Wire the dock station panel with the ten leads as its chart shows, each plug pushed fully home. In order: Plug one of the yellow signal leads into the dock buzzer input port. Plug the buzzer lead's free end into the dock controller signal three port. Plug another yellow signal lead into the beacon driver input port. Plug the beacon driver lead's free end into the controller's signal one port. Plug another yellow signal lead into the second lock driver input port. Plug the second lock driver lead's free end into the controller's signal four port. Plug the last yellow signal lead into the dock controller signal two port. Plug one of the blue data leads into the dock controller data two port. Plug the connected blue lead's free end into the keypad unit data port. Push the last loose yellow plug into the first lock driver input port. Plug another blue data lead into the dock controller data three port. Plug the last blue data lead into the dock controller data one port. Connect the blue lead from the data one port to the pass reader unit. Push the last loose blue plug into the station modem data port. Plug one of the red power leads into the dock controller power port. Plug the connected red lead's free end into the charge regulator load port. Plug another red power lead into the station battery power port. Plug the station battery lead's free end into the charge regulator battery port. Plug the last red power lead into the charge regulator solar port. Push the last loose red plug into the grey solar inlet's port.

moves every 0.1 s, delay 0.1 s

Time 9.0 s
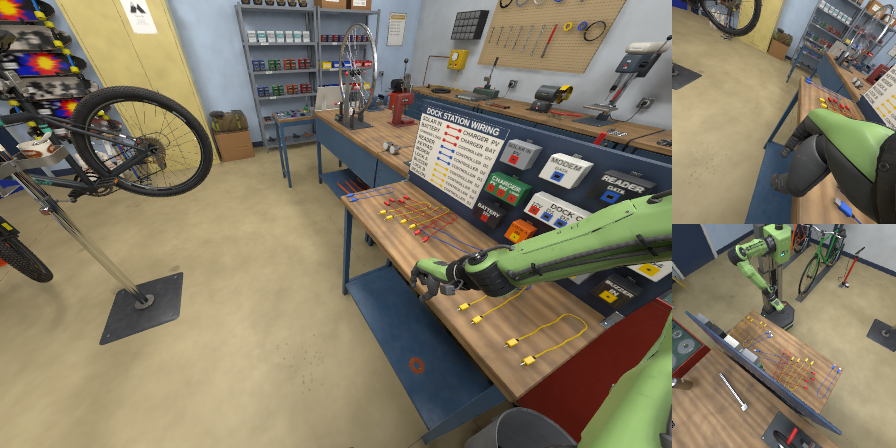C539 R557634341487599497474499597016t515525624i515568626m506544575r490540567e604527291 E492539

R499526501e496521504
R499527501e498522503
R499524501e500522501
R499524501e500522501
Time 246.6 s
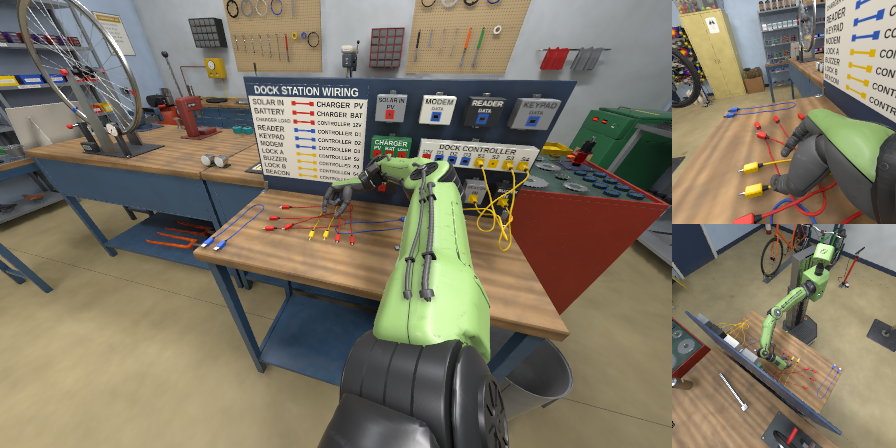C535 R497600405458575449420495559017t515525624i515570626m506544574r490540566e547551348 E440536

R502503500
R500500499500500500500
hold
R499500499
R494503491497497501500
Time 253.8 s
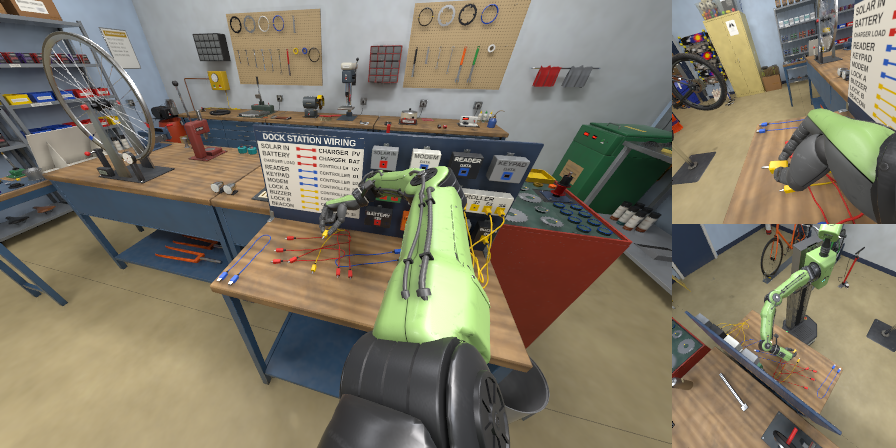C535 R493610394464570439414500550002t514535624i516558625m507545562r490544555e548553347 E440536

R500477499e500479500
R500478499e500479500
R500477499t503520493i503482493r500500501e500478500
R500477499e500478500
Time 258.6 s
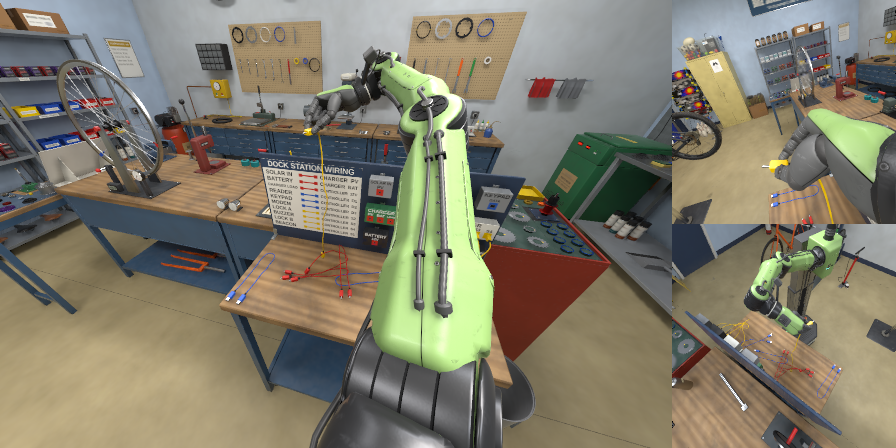C535 R485534401448566446425495566000t514537623i516559625m507545563r490544556e539523343 E440536

hold
hold
hold
hold
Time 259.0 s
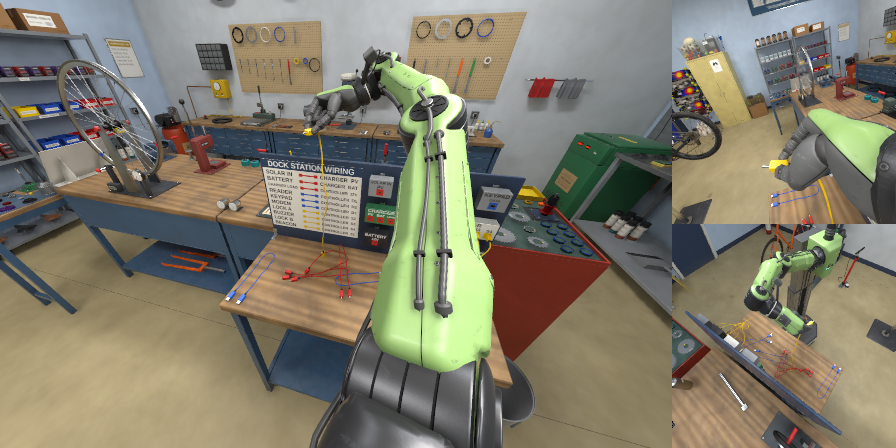C535 R485534401448566446425495566000t514537623i516559625m507545563r490544556e539523343 E440536

hold
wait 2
R496498504502502500500
R492495509504505500500t507534481i508464479
R489492513506507500500t507532484i507467482
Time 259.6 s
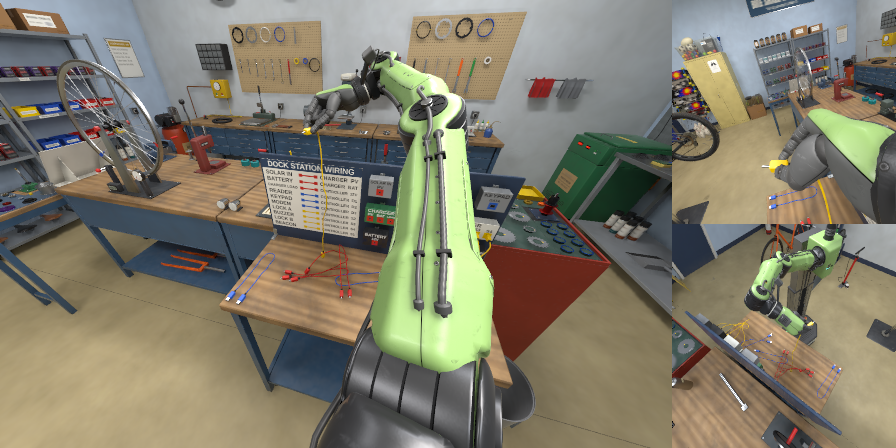C535 R484534402446567448426493567000t514537623i516559625m507545563r490544556e538523343 E440536

R488488516508509501500t506530486i506469484
R489485517509509502500t505526488i506473487
R490482515509508502500t503519493i504480492m500501499r500500499
R492478512509507502500t502512496i502487495
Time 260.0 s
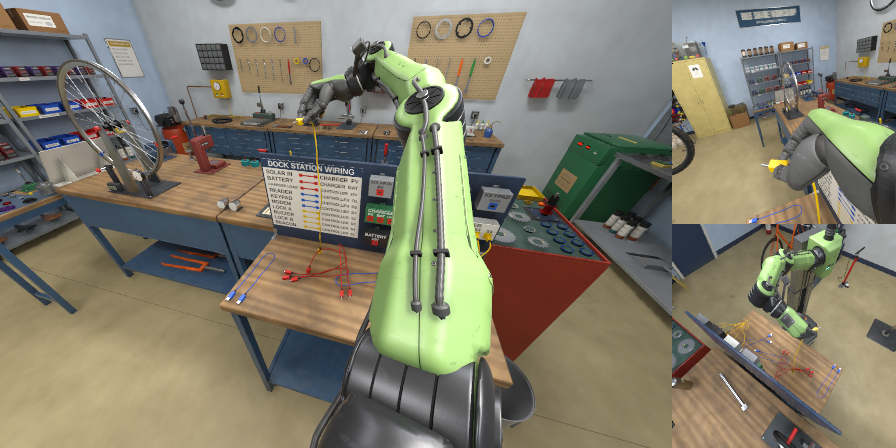C535 R479529409440571463435484575001t516536623i516559625m507545563r490544556e536520342 E440536

R494475508508506503500t501515495i502484494
R495473504507505503500t502519493i501481492
R498474501506503503500t502522491i503479491r500500501
R500479499505502503500t503524490i504477490m500499501
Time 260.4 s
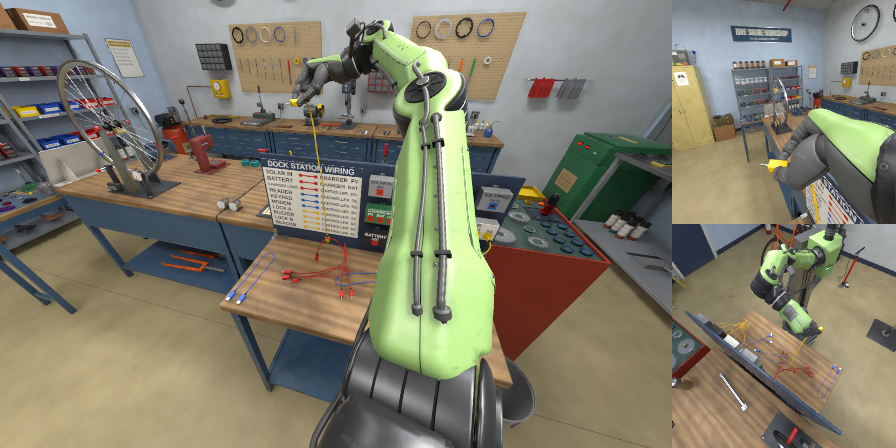C535 R476518413435572477443473577002t516535624i517559625m507546562r490544555e535516340 E440536

R500485498503501502500t503526488i504475488
R500492499
R500498499501500501500
Rt502525489
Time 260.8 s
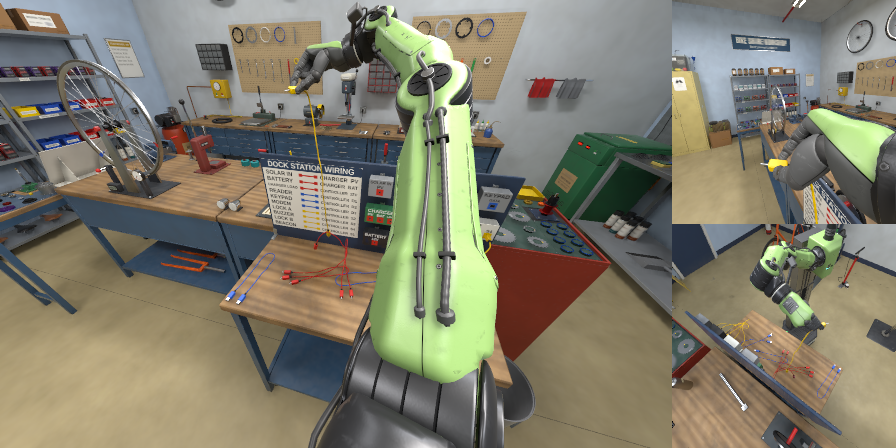C535 R476512413432571480444468577001t516536623i517559625m507545563r490544556e535514339 E440536

R500500500500500500500
hold
hold
hold
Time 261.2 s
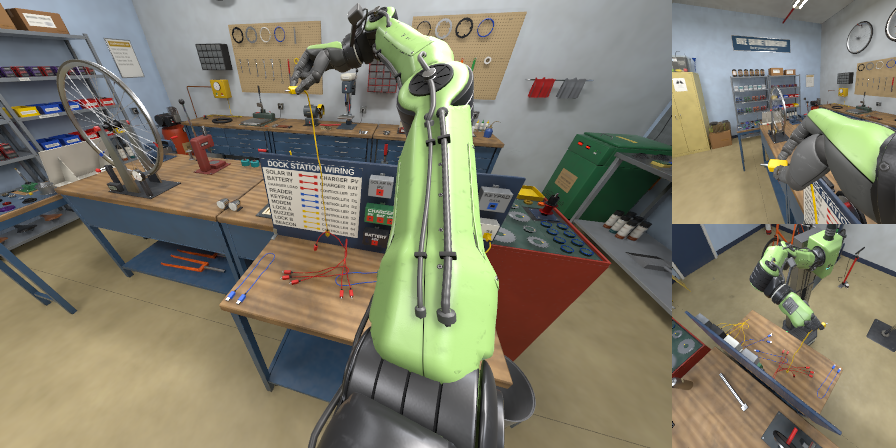C535 R476513413432571481444468577001t515536623i517559625m507545563r490544556e535514339 E440536

hold
hold
hold
hold
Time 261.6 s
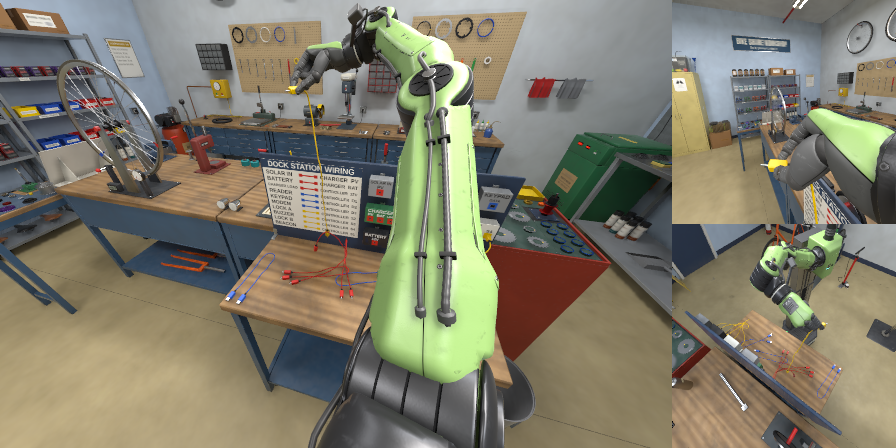C535 R476513413432571480444468577001t515536623i517559625m507545563r490544556e535514339 E440536

hold
hold
hold
hold
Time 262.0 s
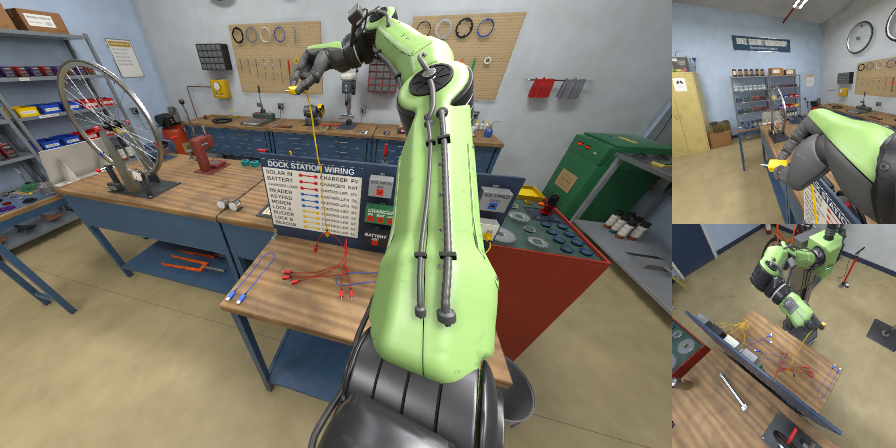C535 R476513413432571480444468577001t515536623i517559625m507545563r490544556e535514339 E440536

hold
hold
hold
hold
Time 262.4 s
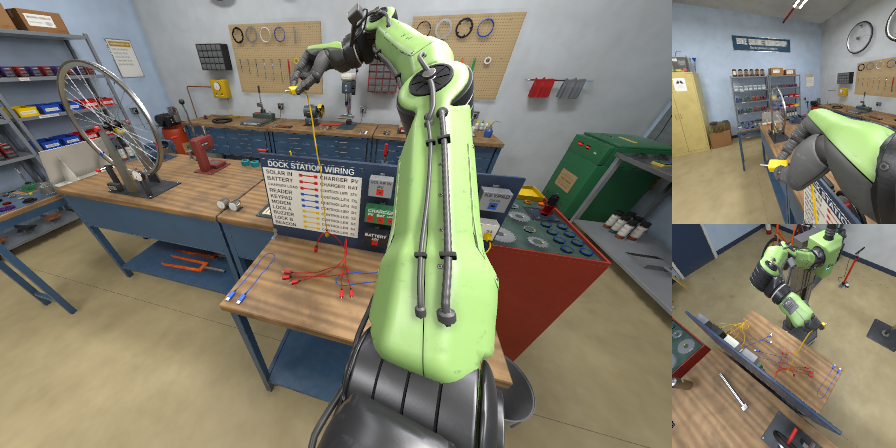C535 R476513413432571480444468577001t515536623i517559625m507545563r490544556e535514339 E440536

hold
hold
hold
Rt504525489
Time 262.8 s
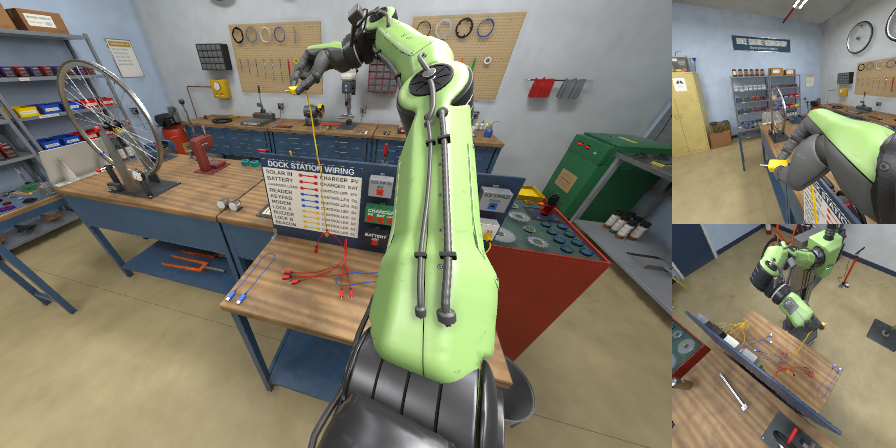C535 R476513413432571480444468577001t515536623i517559625m507545563r490544556e535514339 E440536

hold
hold
hold
hold
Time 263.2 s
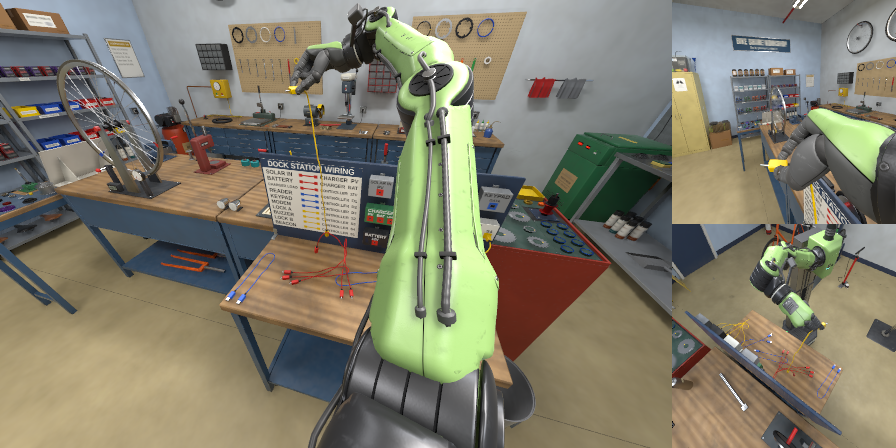C535 R476513413432571480444468577001t515536623i517559625m507545563r490544556e535514339 E440536

hold
hold
hold
hold
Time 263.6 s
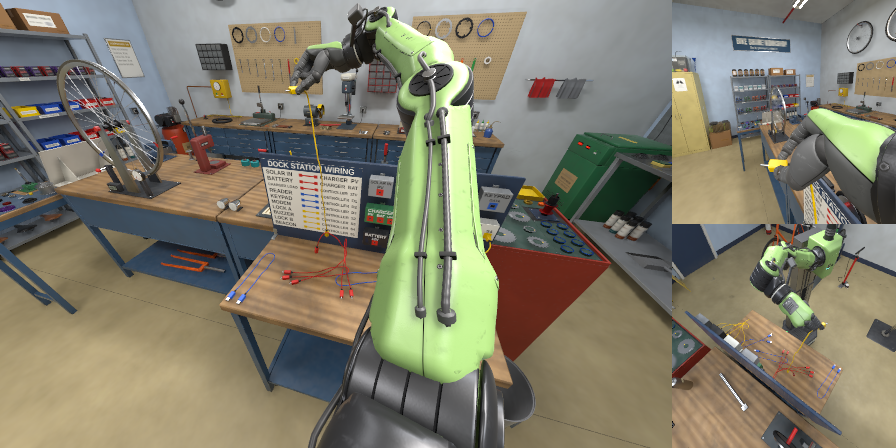C535 R476513413432571480444468577001t515536623i517559625m507545563r490544556e535514339 E440536

hold
hold
hold
hold
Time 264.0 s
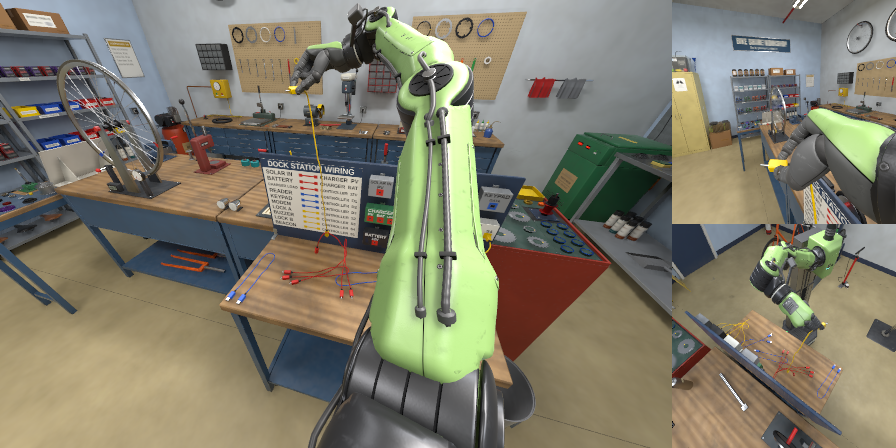C535 R476513413432571480444468577001t515536623i517559625m507545563r490544556e535514339 E440536

hold
hold
hold
hold
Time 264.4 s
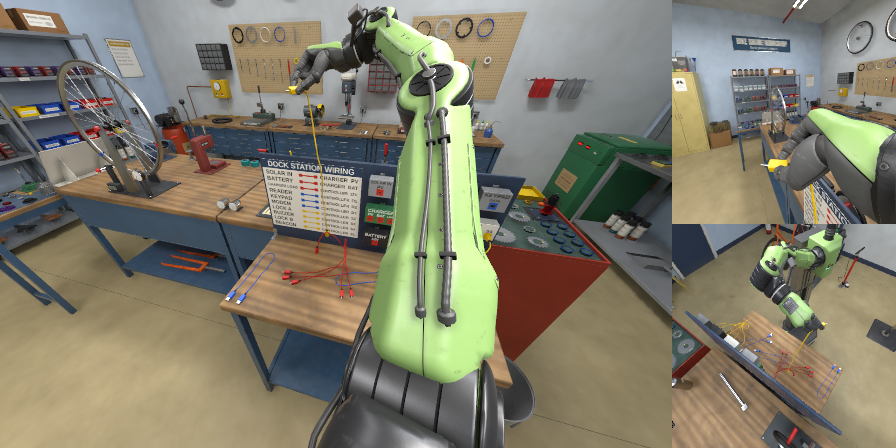C535 R476513413432571480444468577001t515536623i517559625m507545563r490544556e535514339 E440536

hold
Rt505525489
hold
hold
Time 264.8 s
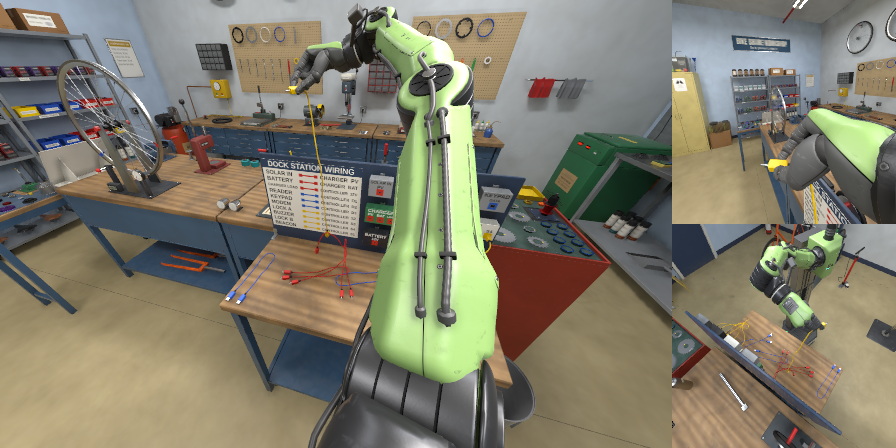C535 R476513413432571480444468577001t516536623i517559625m507545563r490544556e535514339 E440536

hold
hold
hold
hold
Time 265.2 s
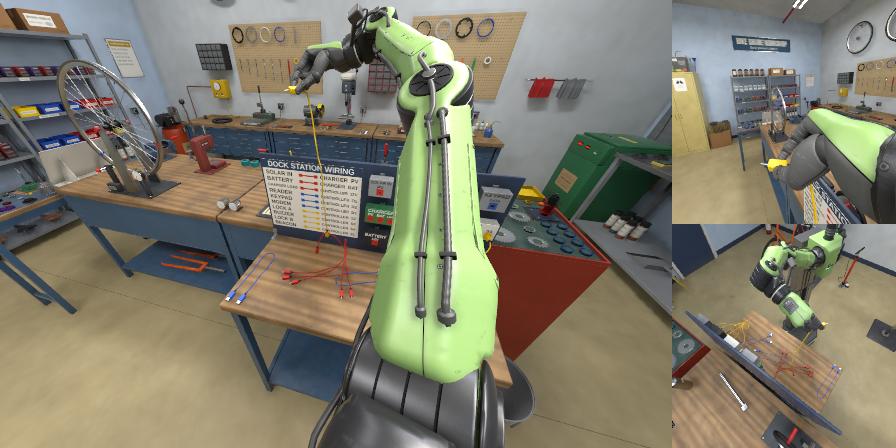C535 R476513413432571480444468577001t516536623i517559625m507545563r490544556e535514339 E440536

hold
hold
hold
hold
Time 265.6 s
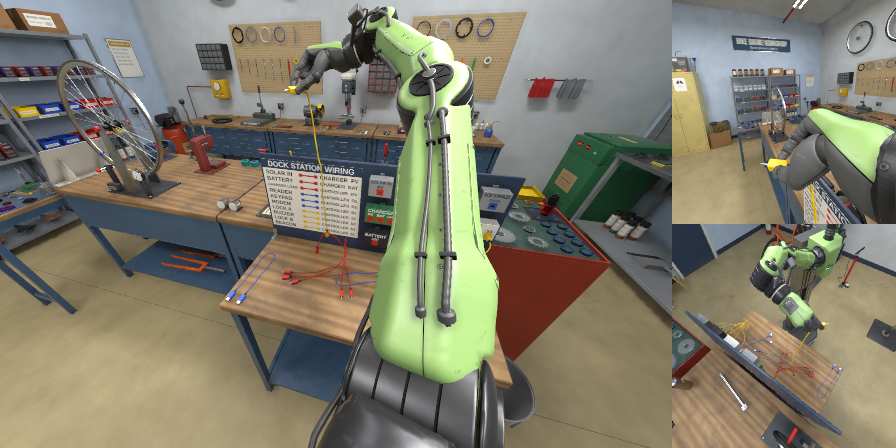C535 R476513413432571480444468577001t516536623i517559625m507545563r490544556e535514339 E440536

hold
hold
hold
hold
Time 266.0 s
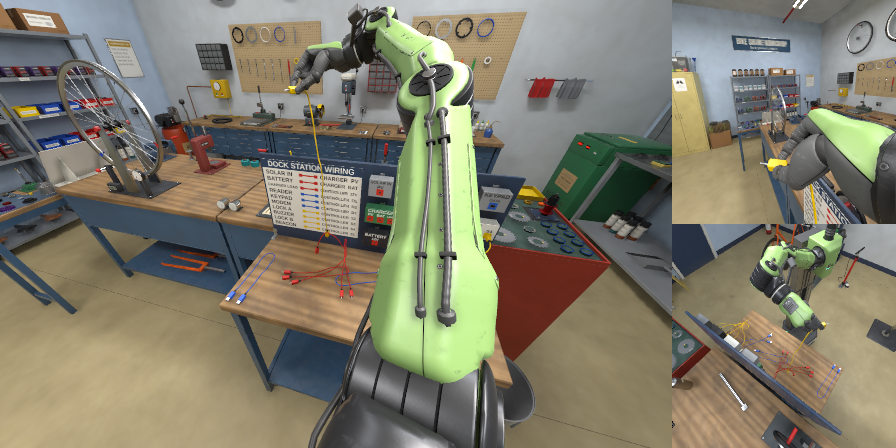C535 R476513413432571480444468577001t517536624i517559625m507545563r490544556e535514339 E440536

hold
hold
hold
hold
hold
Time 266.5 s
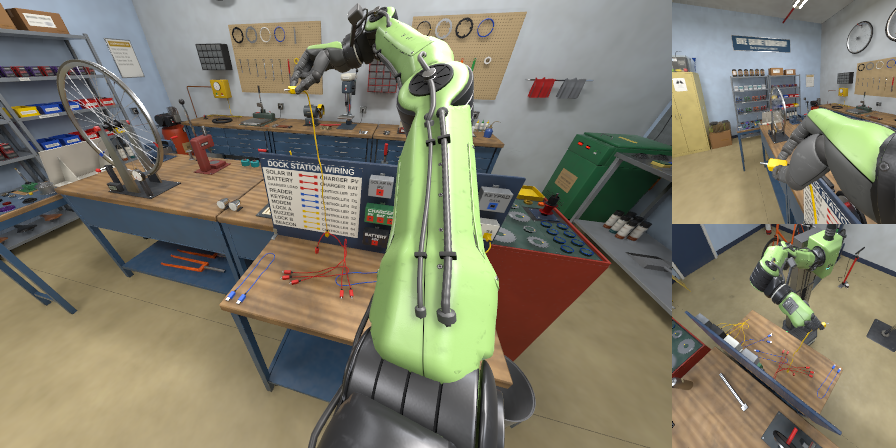C535 R476513413432571480444468577001t517536624i517559625m507545563r490544556e535514339 E440536

hold
hold
hold
hold
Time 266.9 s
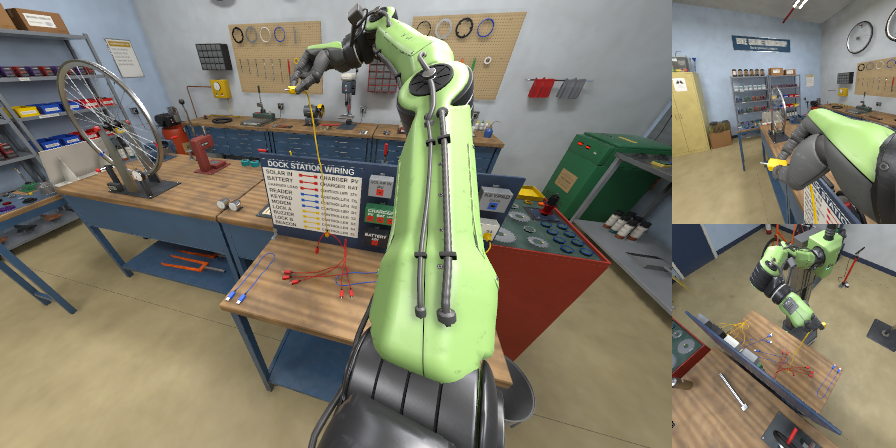C535 R476513413432571480444468577001t517536624i517559625m507545563r490544556e535514339 E440536

hold
R499507500499499499500t502525489
R498515500497499498500
R498524501495498497500
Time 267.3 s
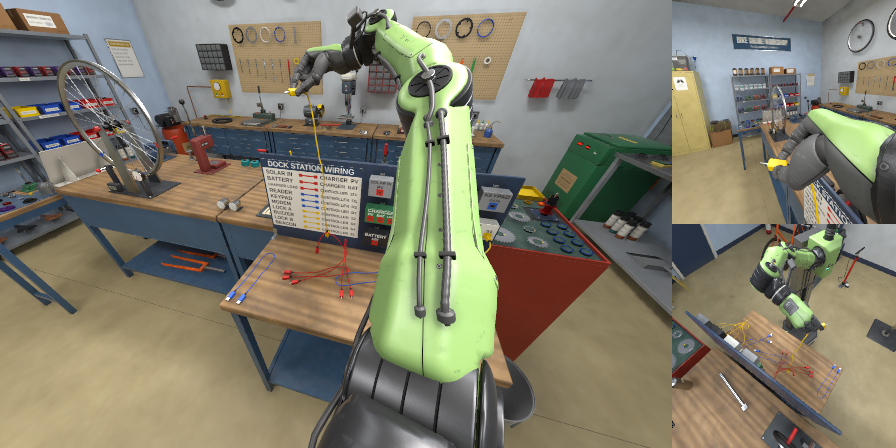C535 R476515413433571479443469577001t517536624i517559625m507545563r490544556e535514339 E440536

R498530502494498496500
R499533501493498495500
R500533500493498495500t501518493i502481492
R501533499493497495500t500510497i500489496
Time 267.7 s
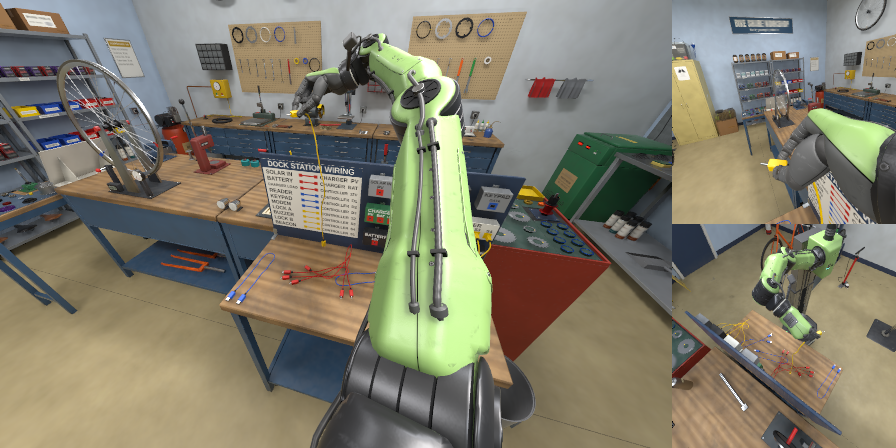C535 R476528413438573470440481577001t516536623i517559625m507545563r490544556e534518341 E440536

R501532498493497495500
R502532497493497495500
R502532496493497496500
R501531493494496497500
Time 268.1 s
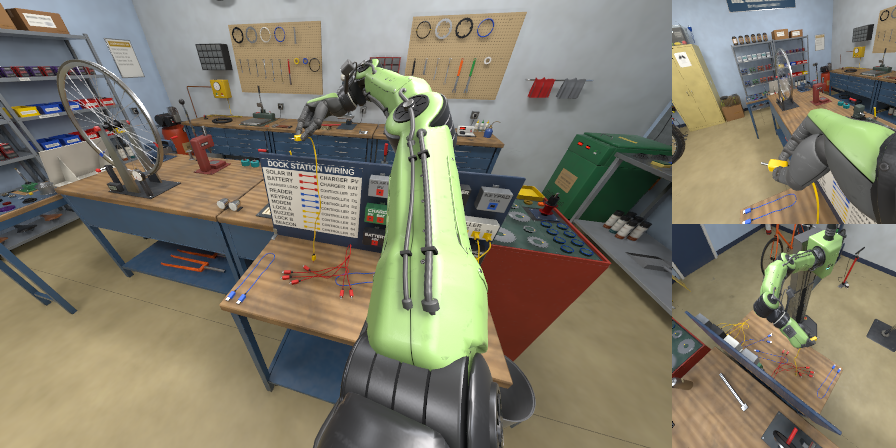C535 R477542412445573460435493576002t516535624i516559625m507545563r490544556e534523344 E440536

R501530489494494498500
R502527483493492500500
R503524479492490502500
R504521476491489503500
